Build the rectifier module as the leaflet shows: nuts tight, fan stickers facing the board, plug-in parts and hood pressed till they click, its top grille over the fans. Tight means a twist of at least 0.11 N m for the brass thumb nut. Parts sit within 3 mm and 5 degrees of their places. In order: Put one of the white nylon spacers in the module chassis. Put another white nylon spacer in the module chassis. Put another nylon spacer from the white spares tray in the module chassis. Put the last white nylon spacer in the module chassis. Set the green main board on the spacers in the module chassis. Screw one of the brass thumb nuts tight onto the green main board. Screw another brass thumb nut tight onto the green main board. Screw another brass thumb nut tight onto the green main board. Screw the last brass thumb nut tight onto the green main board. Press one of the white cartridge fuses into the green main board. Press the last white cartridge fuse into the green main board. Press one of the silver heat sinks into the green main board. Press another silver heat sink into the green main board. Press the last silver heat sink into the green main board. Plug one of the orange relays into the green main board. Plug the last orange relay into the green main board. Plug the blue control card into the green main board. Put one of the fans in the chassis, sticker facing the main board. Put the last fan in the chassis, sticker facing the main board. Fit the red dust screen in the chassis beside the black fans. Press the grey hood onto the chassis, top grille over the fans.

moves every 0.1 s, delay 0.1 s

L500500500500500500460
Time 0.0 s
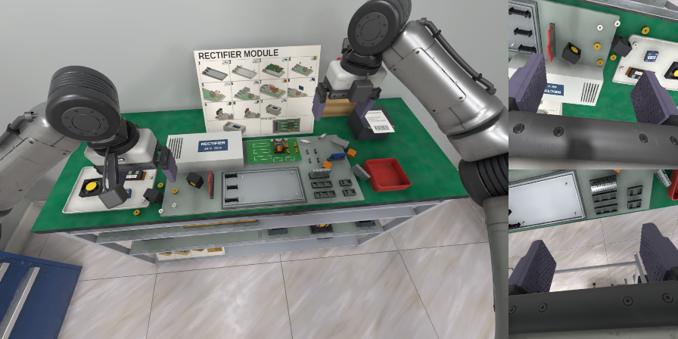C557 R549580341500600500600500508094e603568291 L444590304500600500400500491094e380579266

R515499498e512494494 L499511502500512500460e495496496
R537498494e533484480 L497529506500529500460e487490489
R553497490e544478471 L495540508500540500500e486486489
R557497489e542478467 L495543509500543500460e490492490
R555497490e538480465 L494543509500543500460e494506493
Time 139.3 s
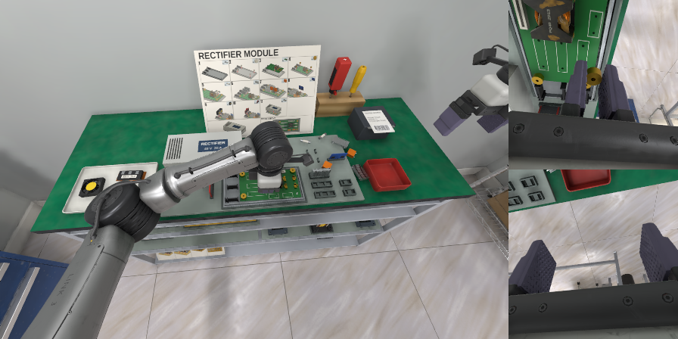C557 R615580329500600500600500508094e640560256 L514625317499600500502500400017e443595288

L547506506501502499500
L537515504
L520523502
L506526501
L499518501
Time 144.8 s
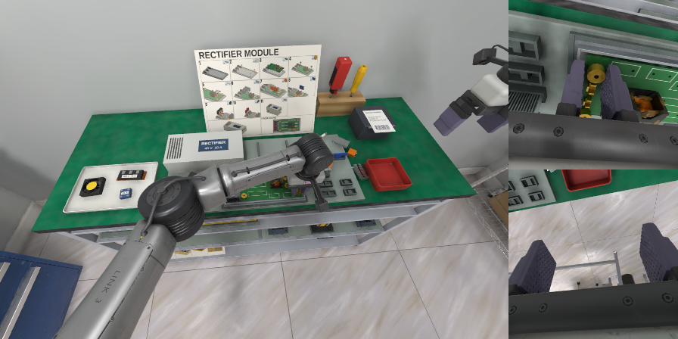C557 R615580329500600500600500508094e640560256 L533639323500600500400500491021e460592287

L495500485
L499501472
L505501479
L507501494
L505500515
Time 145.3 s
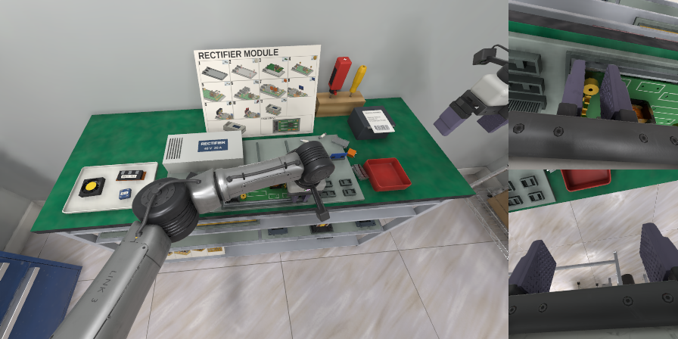C557 R615580329500600500600500508094e640560256 L534639316500600500400500491022e457594287

L501499528e511491500
L496499521
L494499505
L496500485
L499500473
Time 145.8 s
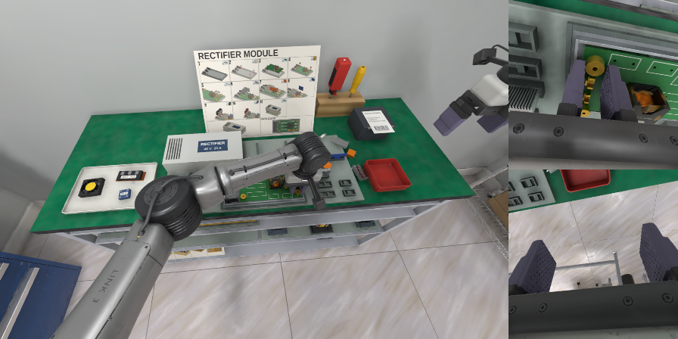C556 R615580329500600500600500508094e640561256 L532639319500600500400500492021e457593287

L504501479
L507501494
L505500515
L501499528
L496499521
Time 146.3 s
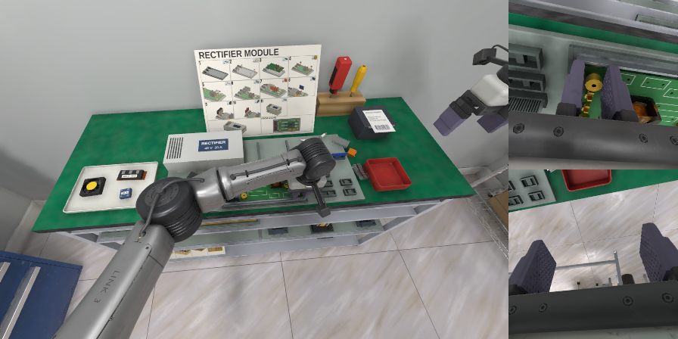C557 R615580329500600500600500508094e640560256 L534639321499600500400499491022e460593287

L494499506
L495500486
L500500473e489503501
L505501479e498501500
L507501494e507497500
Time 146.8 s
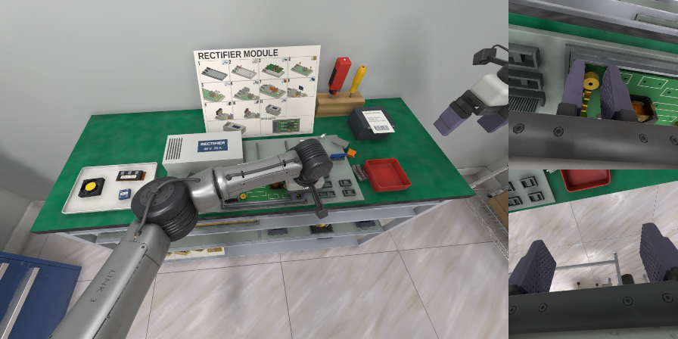C557 R615580329500600500600500508094e640560256 L533639316500600501400500492021e456594288

L505500515e511496499
L500499528e510496499
L497499521e504497500
L494499506
L495499486
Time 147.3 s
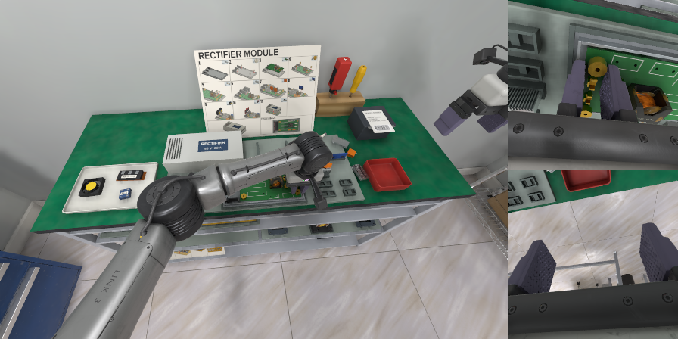C557 R615580329500600500600500508094e640561256 L533639323500600500400500492021e459592287

L499501473
L504501479
L507501494
L506500515
L501499528
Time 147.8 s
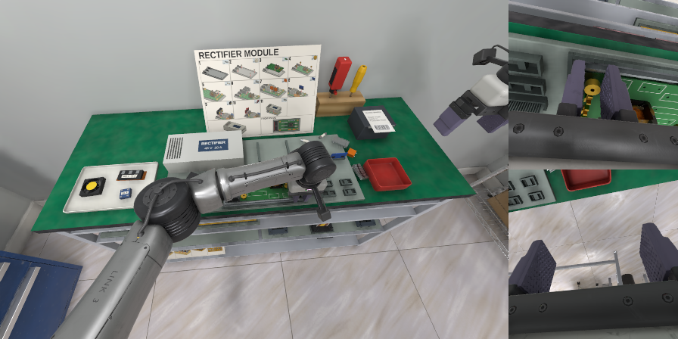C557 R615580329500600500600500508094e640560256 L534639320499600500400499491022e459593287

L496499521
L494499505
L495500485
L499501473e489504501
L505501479e498501500
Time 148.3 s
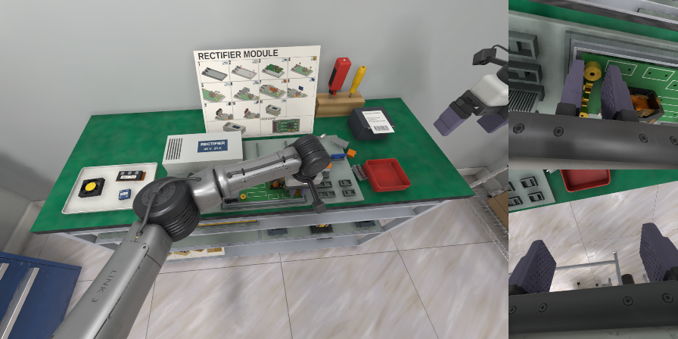C557 R615580329500600500600500508094e640560256 L533639316500600501400500492021e456594287

L507501492e507498500
L506500499
hold
hold
hold
L502499516
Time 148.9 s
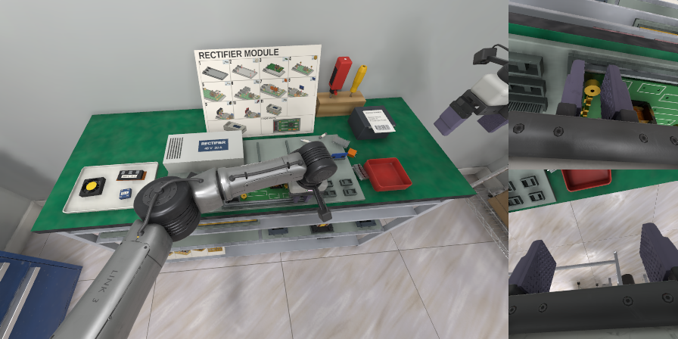C557 R615580329500600500600500508094e640560256 L534639315499600500400499491022e458593287

L500499529
L497499522
L494499507
L495500486
L499501472
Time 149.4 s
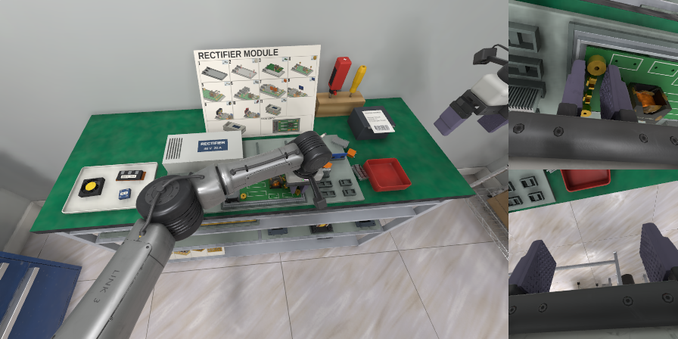C556 R615580329500600500600500508094e640560256 L532639322500600500400500491021e457593287

L505501478
L507501493
L505500515
L501499528500497500500
L500499520500481500500
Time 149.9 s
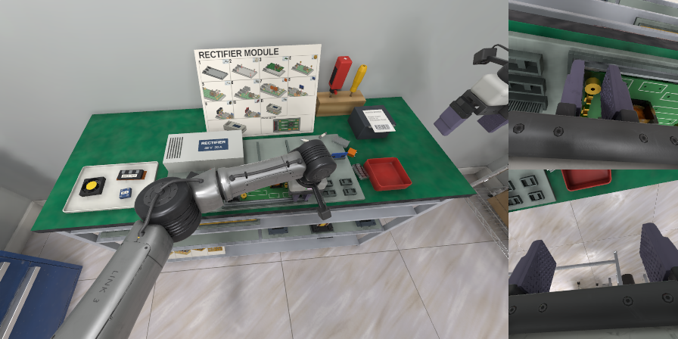C557 R615580329500600500600500508094e640560256 L534639319499600500400499491022e460593287

L500499504501464499500e499502500
L501499493501456499500e495504500
L502499490500457499486
L502499493500473499500
L500500498500490500500
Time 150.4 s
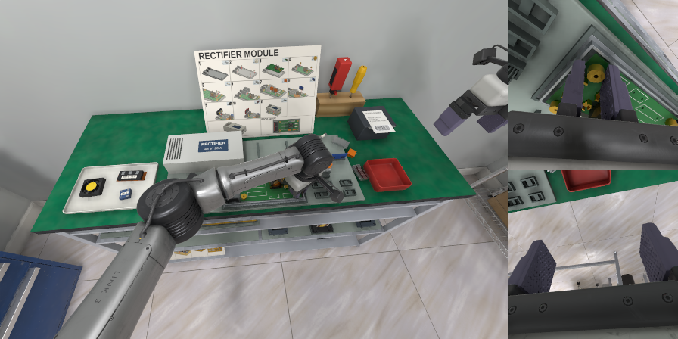C557 R615580329500600500600500508094e640560256 L533639319500600500428500431020e458595287

L499500500
hold
hold
L500500501500503500500
L500500500500518500500
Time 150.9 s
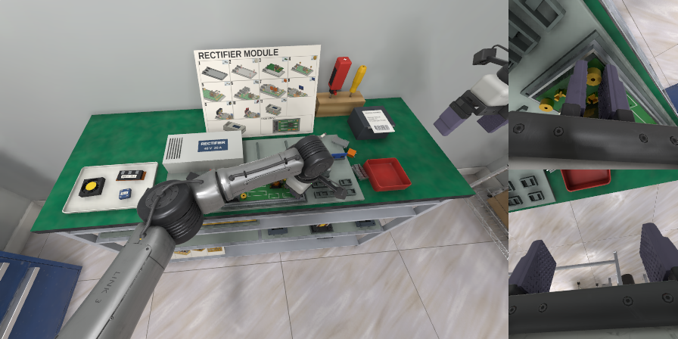C557 R615580329500600500600500508094e640560256 L533639319500600500425500433016e458595287

L500500500500534500500
L500500500500541500500
L500500500500542500500e499493502
L500500500500543500500
L500500500500543500500
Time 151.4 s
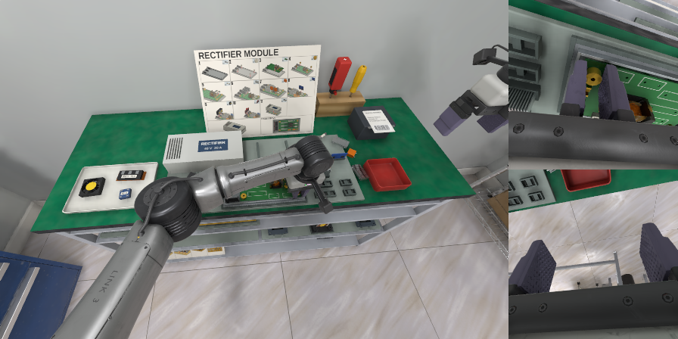C557 R615580329500600500600500508094e640560256 L533639319500600500400500504017e458593287

L500500500500543500500
L500500500500542500500e500493502
L500500500500542500500
L500500500500540500500
L501500500500525500500
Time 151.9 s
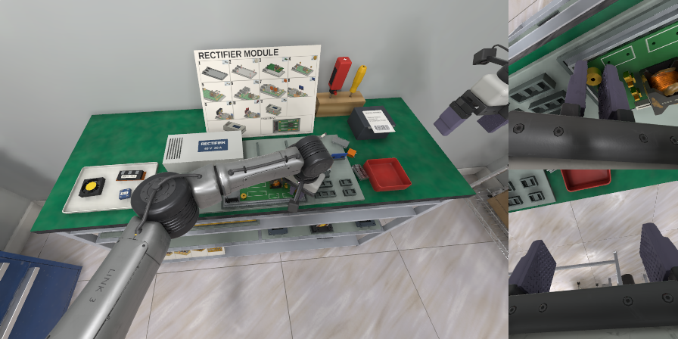C557 R615580329500600500600500508094e640560256 L533639319500600500430500571017e457590288

hold
hold
hold
L501500500500518500500
L501500500500532500500
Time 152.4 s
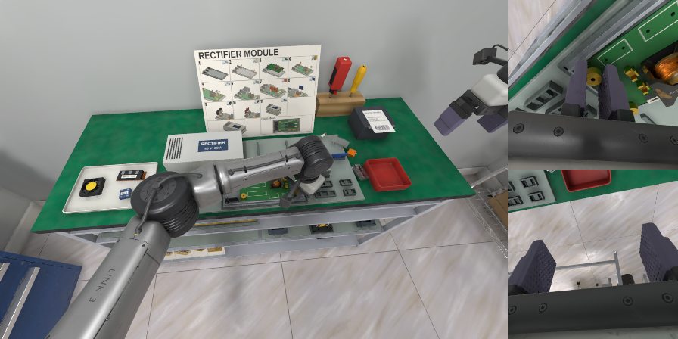C557 R615580329500600500600500508094e640560256 L533639319500600500440500580017e458590288

L501500500500524500500
hold
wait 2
L501500500500500500515
L501500500500500500504
L501500500500491500500e501496501
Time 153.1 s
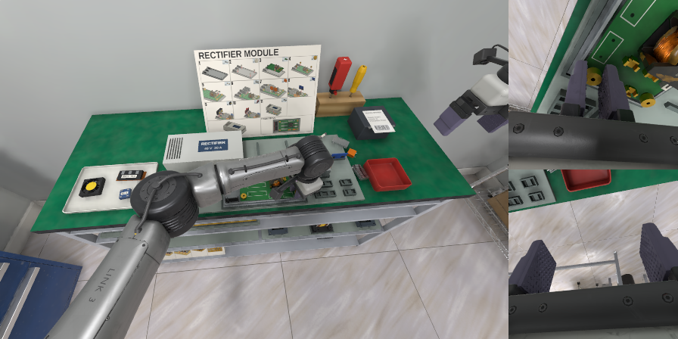C557 R615580329500600500600500508094e640560256 L533639319500600500458500591017e458589288

L500500500500475500500
L499500500500463500500
L499500500500460500500
L500501500500460500500
L501501500500460500500
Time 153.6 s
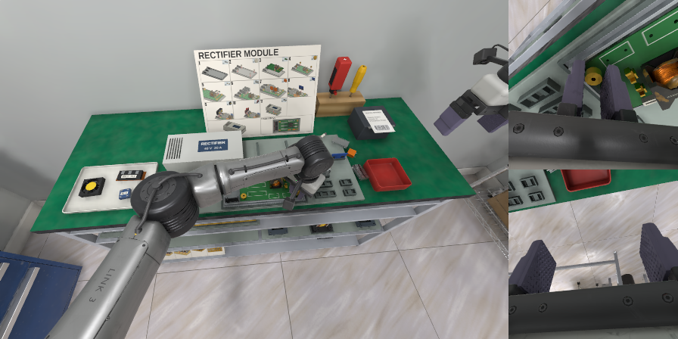C557 R615580329500600500600500508094e640560256 L533639319500600500417500555021e458591288

L500501500500460500500
L499501500500460500500e499503499
L497501503500469500500
L495500511500485500500
L496500504
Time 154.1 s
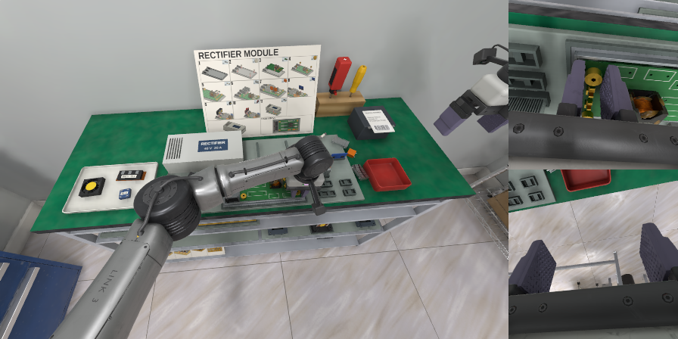C557 R615580329500600500600500508094e640560256 L533639321500600500400500492021e458592288

L498500485
L502500477
L506501485
L507501503
L503500523
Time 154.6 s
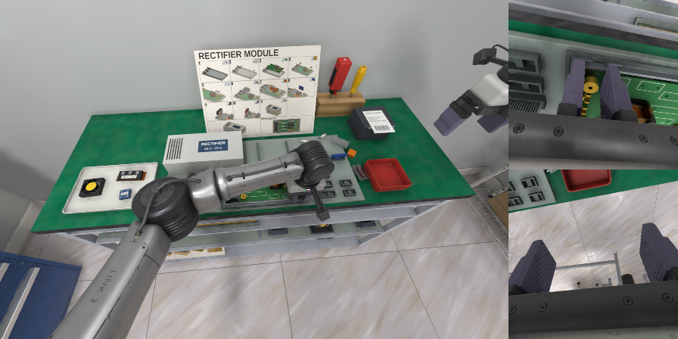C557 R615580329500600500600500508094e640560256 L534639317500600500400500491022e458594287

L501499525500490500500
L500498511501471500500e502499500
L501498499502459499500e495503500
L501498492502455499500
L501498492501464499484
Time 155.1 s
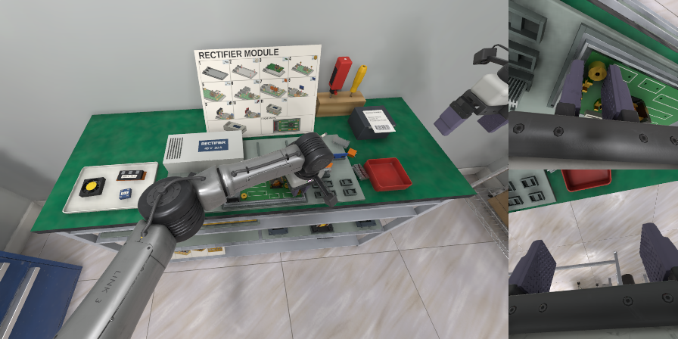C556 R615580329500600500600500508094e640560256 L533639321499600500414499449026e459594287

L501499495500482499500
L500500499
hold
hold
hold
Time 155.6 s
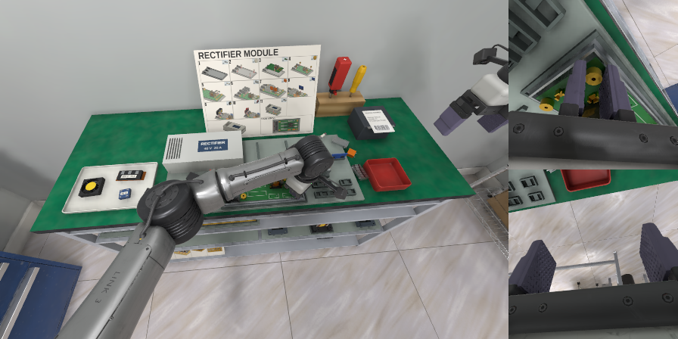C557 R615580329500600500600500508094e640560256 L533639319500600500429500429017e458595287

hold
hold
L500500500500510500500
L500500500500527500500
L500500500500538500500e499493502
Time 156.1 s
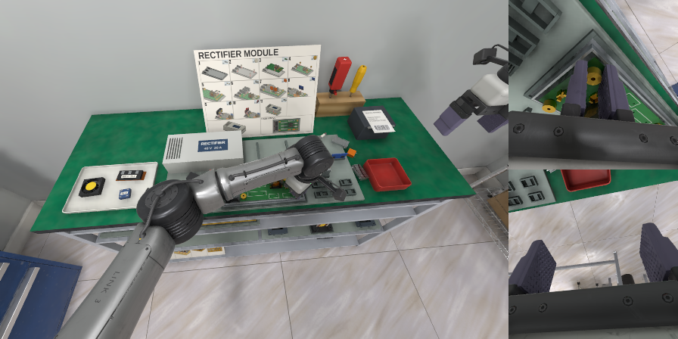C557 R615580329500600500600500508094e640560256 L533639319500600500413500450017e458595287

L500500500500542500500
L500500500500543500500
L500500500500543500500
L500500500500542500500
L500500500500542500500e499492502
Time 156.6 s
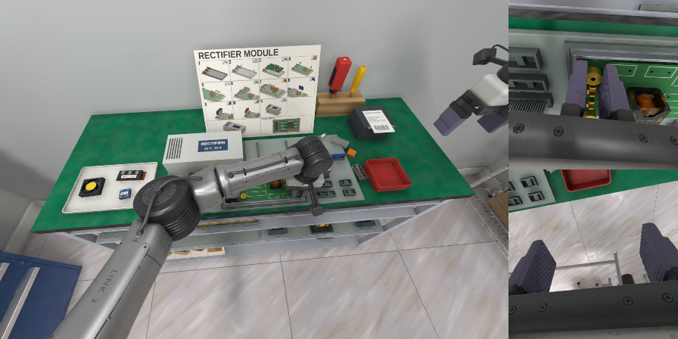C557 R615580329500600500600500508094e640560256 L533639319500600500404500528017e458592288

L500500500500543500500
L500500500500542500500
L500500500500533501500
L500500500500516501500
hold
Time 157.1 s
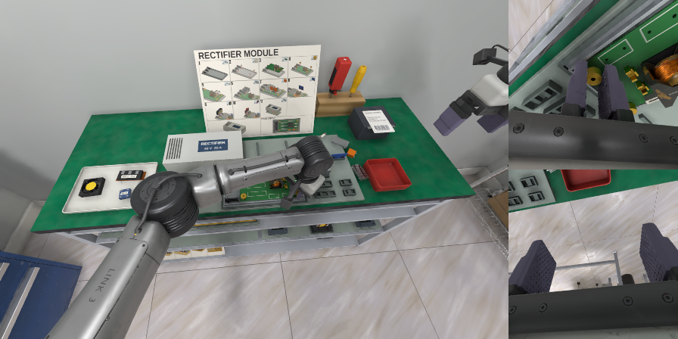C557 R615580329500600500600500508094e640560256 L533639319500600500432500574016e458590288

hold
L500500500500517500500
L500500500500532500500
L500500500500524500500
hold
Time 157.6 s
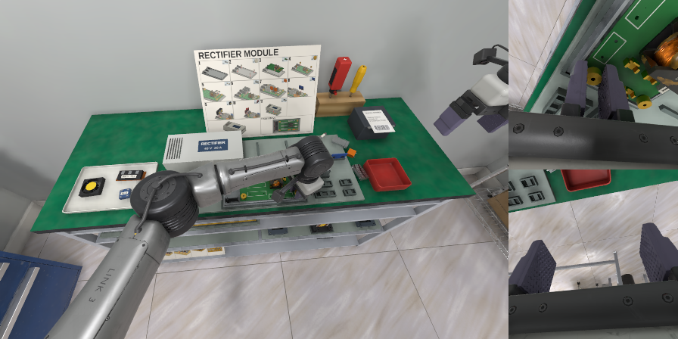C557 R615580329500600500600500508094e640560256 L533639319500600500457500590016e458589288

hold
hold
L500500500500517500500e500495501
L500500500500532500500
L500500500500524500500
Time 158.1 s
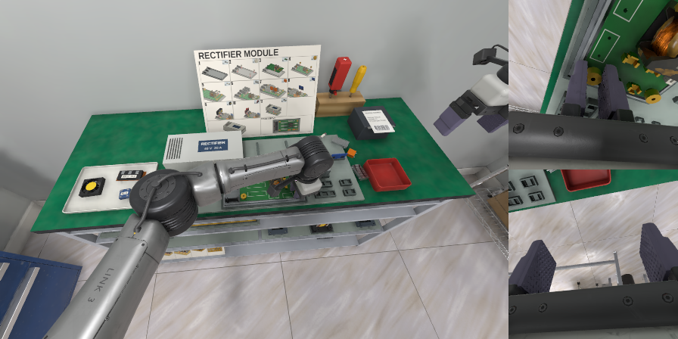C557 R615580329500600500600500508094e640560256 L533639319500600500485500599016e457588289

hold
hold
hold
L500499500499515500500
L500499500499531500500
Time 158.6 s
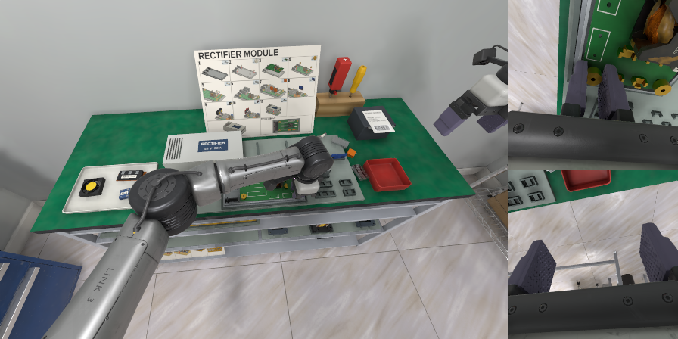C557 R615580329500600500600500508094e640560256 L533639319500600500497500600016e457588289

L500499500500537500500
L500499500500537500500
L501500500500537500500e500494501
L501500500500534500500
L500500500500521500500
